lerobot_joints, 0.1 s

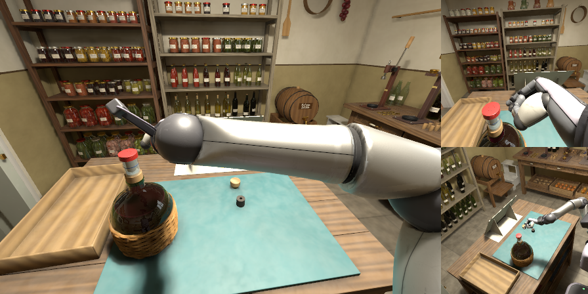R joints 142 29 71 103 75 51 -49, 534 78 347, 42 70 -58, 89 -43 13, 0, tips 18 37 68, 14 40 105, 5 37 62, -9 34 56. Torso joints 656. Base. Camera 141 -18 536, 86 -17 -48, -19 -98 0
{"j1.pos": 142.0, "j2.pos": 29.1, "j3.pos": 71.3, "j4.pos": 103.4, "j5.pos": 74.5, "j6.pos": 51.4, "j7.pos": -48.8, "grip.pos": 0, "thumb_x.pos": 17.6, "thumb_y.pos": 37.1, "thumb_z.pos": 67.6, "index_x.pos": 14.4, "index_y.pos": 40.2, "index_z.pos": 104.6, "middle_x.pos": 5.0, "middle_y.pos": 36.6, "middle_z.pos": 62.1, "ring_x.pos": -8.7, "ring_y.pos": 33.7, "ring_z.pos": 56.0, "t1.pos": 656.2, "forward.pos": 0.0, "left.pos": 0.0, "turn_left.pos": 0.0}

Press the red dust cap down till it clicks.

{"j1.pos": 146.2, "j2.pos": 37.7, "j3.pos": 72.0, "j4.pos": 109.5, "j5.pos": 81.5, "j6.pos": 55.8, "j7.pos": -50.7, "grip.pos": 0, "thumb_x.pos": 18.1, "thumb_y.pos": 37.0, "thumb_z.pos": 67.9, "index_x.pos": 14.5, "index_y.pos": 40.1, "index_z.pos": 104.5, "middle_x.pos": 4.9, "middle_y.pos": 36.6, "middle_z.pos": 62.0, "ring_x.pos": -8.7, "ring_y.pos": 33.8, "ring_z.pos": 55.9, "t1.pos": 656.2, "forward.pos": 0.0, "left.pos": 0.0, "turn_left.pos": 0.0}
